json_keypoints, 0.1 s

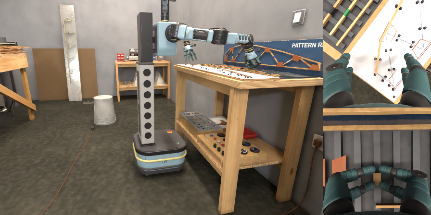R 665 -268 863, 38 0 -93, 0 -100 0, 5, tips 19 -11 109, 19 11 109, -19 11 109, -19 -11 109. L 390 288 912, 21 -28 -94, -80 -60 1, 112, tips 19 66 131, 19 -66 131, -19 -66 131, -19 66 131. Base. Camera -354 -1561 998, 23 93 -28, 97 -24 0
{"right": {"points": [619.2, -267.7, 974.0, 664.5, -255.3, 862.9, 664.5, -280.3, 862.9], "thumb": [18.6, -10.5, 108.6], "index": [18.6, 10.6, 108.7], "middle": [-18.6, 11.4, 108.7], "ring": [-18.6, -11.4, 108.8]}, "left": {"points": [365.6, 322.0, 1024.9, 337.7, 248.7, 912.7, 442.8, 328.1, 912.1], "thumb": [18.6, 66.2, 131.0], "index": [18.6, -66.2, 130.9], "middle": [-18.6, -66.1, 130.9], "ring": [-18.6, 66.3, 130.9]}, "base": [0.0, 0.0, 0.000]}

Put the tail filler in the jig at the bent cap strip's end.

{"right": {"points": [619.7, -268.0, 974.3, 665.0, -257.9, 863.2, 664.9, -278.3, 863.2], "thumb": [18.6, -8.5, 107.6], "index": [18.6, 7.6, 106.7], "middle": [-18.6, 7.4, 106.7], "ring": [-18.6, -7.3, 106.6]}, "left": {"points": [366.0, 321.9, 1024.8, 338.1, 248.6, 912.6, 443.1, 328.1, 911.9], "thumb": [18.6, 66.5, 130.9], "index": [18.6, -66.0, 130.6], "middle": [-18.6, -65.6, 130.7], "ring": [-18.6, 65.7, 130.7]}, "base": [-0.1, 0.0, 0.000]}
